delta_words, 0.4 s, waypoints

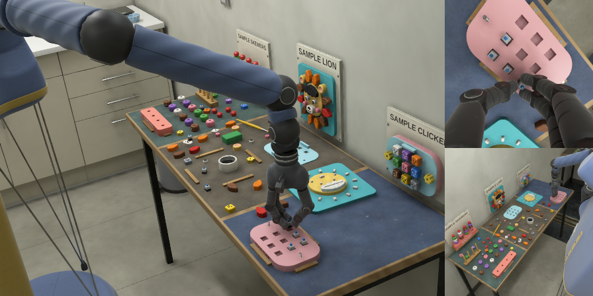R 81 885 1291, -1 100 -1, -91 0 41, 1, tips 0 -12 176, 15 11 178, -15 11 177. Base. Camera 1735, -5 45 89, 99 11 0

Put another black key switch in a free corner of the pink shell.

R left 1 down 10 tipaway 0 close 1t500506497i500494498m500495498 B500500500
